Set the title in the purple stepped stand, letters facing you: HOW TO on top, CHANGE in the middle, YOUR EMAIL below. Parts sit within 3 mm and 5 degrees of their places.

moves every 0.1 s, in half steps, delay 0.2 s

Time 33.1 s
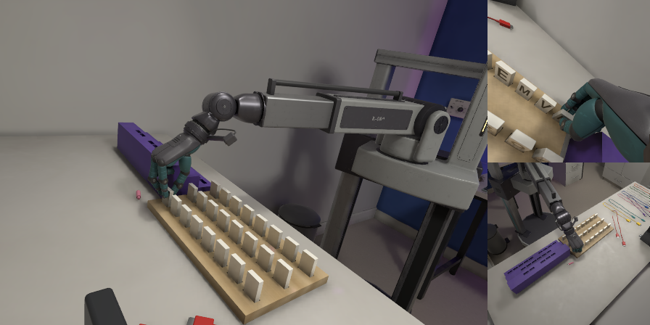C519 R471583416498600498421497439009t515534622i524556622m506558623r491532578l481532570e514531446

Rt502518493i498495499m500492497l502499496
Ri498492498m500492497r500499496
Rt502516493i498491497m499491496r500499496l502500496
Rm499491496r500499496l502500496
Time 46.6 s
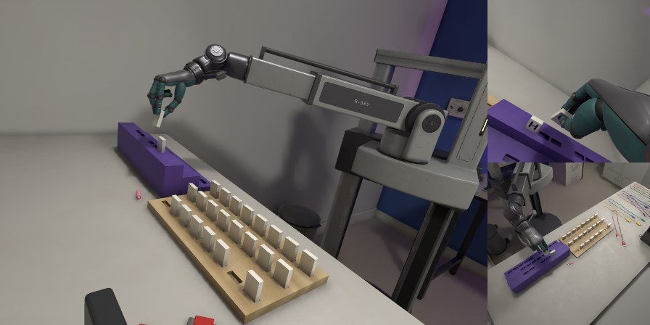C519 R452550463481594471422468446005t516537622i524558622m507557623r492528564l483531556e505511496

R501526496
hold
R500500498
hold
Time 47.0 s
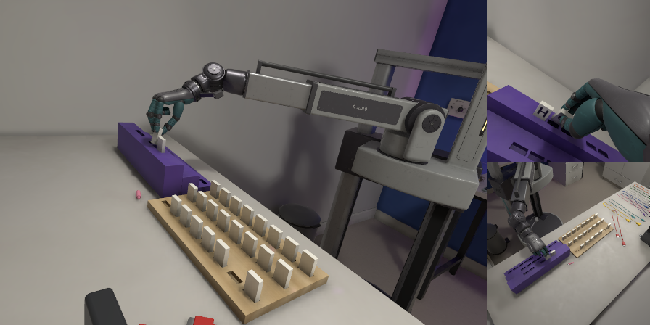C519 R452560463481594471422467447005t516537622i524558622m507557623r492528564l483531556e506522496

hold
hold
R501498496
hold
R501500496
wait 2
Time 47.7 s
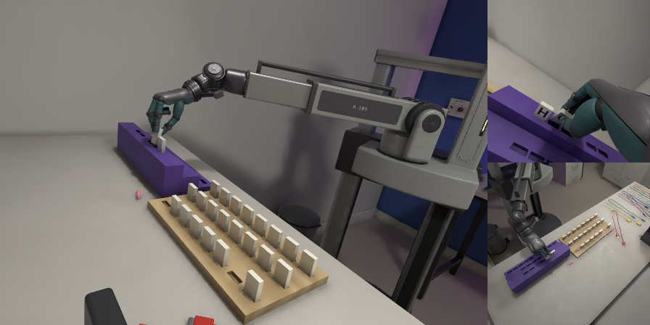C519 R452560463481594471422468446005t516537622i524558622m507557623r492528564l483531556e506522495

hold
R500502498
R502504498498500500500
R504506499
R504506501
R504504502
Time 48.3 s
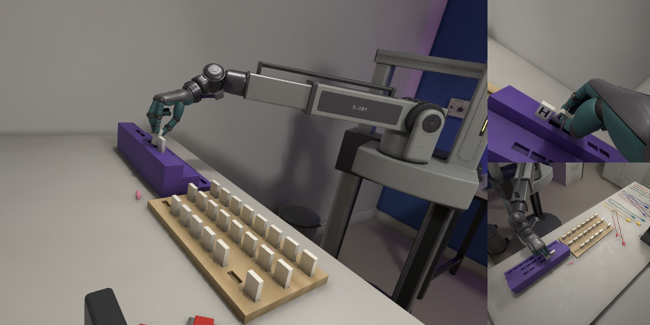C519 R452561463481594470422467447005t516537622i524558622m507557623r492528564l483531556e506523496

R502504502
R500504502502500496500
R496504499505498493500
R495504495511498489500
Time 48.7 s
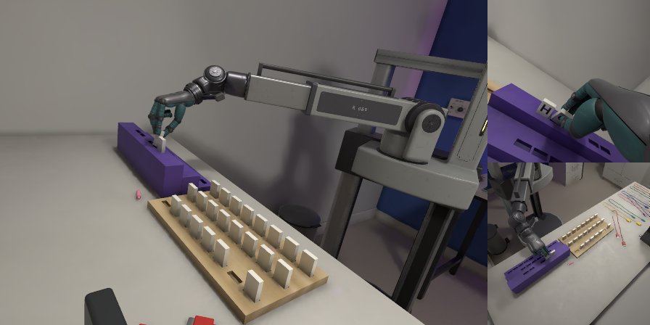C519 R453562463481594470422467447005t516537622i524558622m507557623r492528564l483531556e507524496

R493502489518498488500
R494502487520498486500
R494504487522498489500
R494506487519500490500
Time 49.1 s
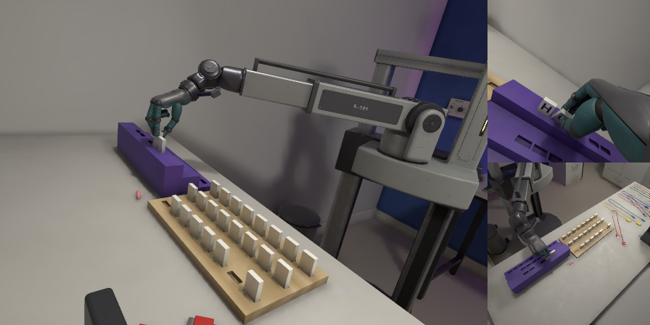C519 R452563463489597479421479443005t516537622i524557622m507557623r492528564l483531556e503521493

R498506488517500494500
R499504490514500498500
hold
hold
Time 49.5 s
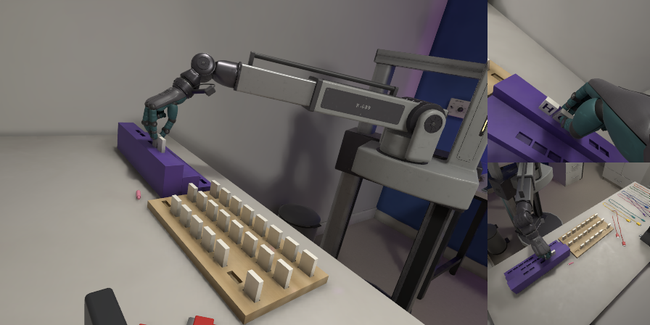C519 R451564461496600493420492441005t516537622i524557622m507557623r492528564l483531556e498517487

R500502498
hold
Rt502514495i499494498m499493497r500500499
R500504498493498509500t501505498i500498499m499497499
R502504500486500518500t500499500i500501500m500501500r499500500
R504502501490500515500r499500500
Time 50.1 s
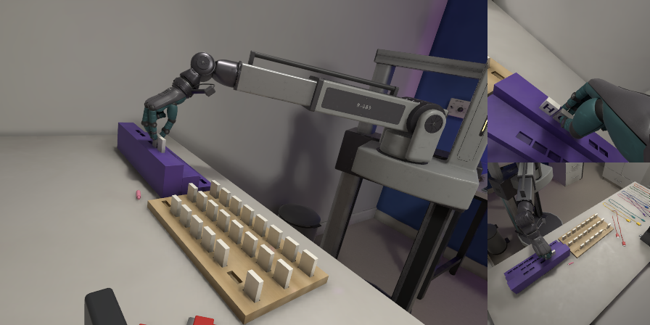C519 R451564461496600495420494440005t516537622i524558622m507557623r492528564l483531556e498516485

Rt500499500m500501500r500500499
Rt500499500i500501500r500500499
Rt500497500i500503500m500503500r501500500l500500501
Rt500496500i500504500m500503500
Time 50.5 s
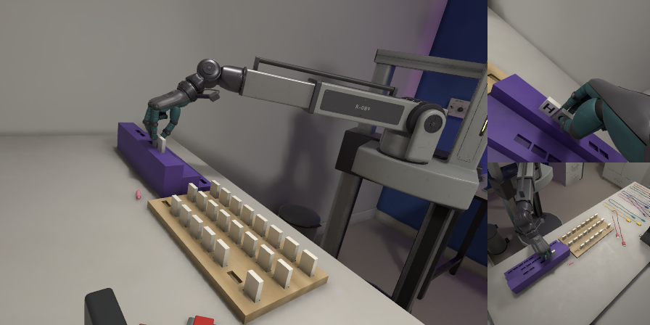C519 R451564461486598488421482441009t515535622i524559622m507559623r492528564l483531556e503520488

R500490498t500496500m500504500r500500503l500500502
R500472498i500503501m500503500l500500507
R510456485i500503501r499502509l500499508
R529450465500500498500i500502501l500500506
